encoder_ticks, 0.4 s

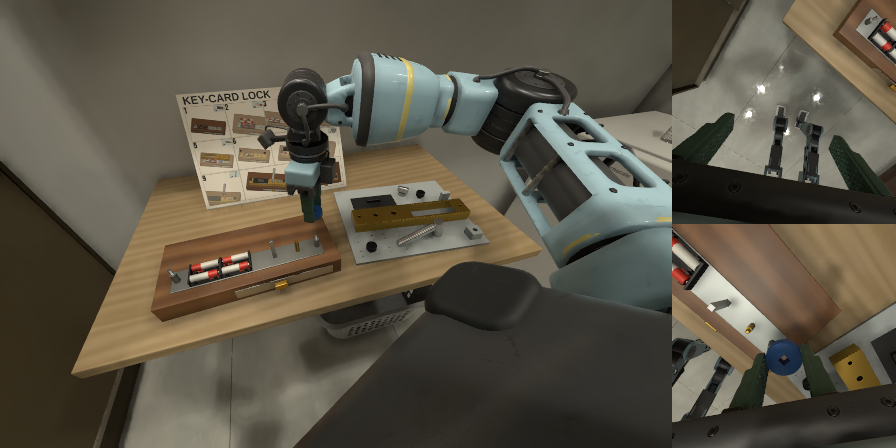R joints 135 50 -97 102 -81 91 15, 519 -266 131, 1 0 -100, 60 -80 0, 38. L joints 153 39 -88 113 -59 100 -103, 404 154 283, 0 0 -100, 0 -100 0, 110. Torso joints 344. Base. Head -40 43. Camera 198 -54 450, 55 -47 -69, -65 -76 0
3580,2620,947,3213,1123,3087,2216,38,3788,2495,1047,3330,1381,3188,873,110,344,0,0,2048,1587,2540

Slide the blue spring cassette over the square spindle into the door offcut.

3555,2487,964,3173,1120,3074,2296,0,3789,2495,1047,3330,1382,3188,873,110,344,0,0,2048,1588,2540
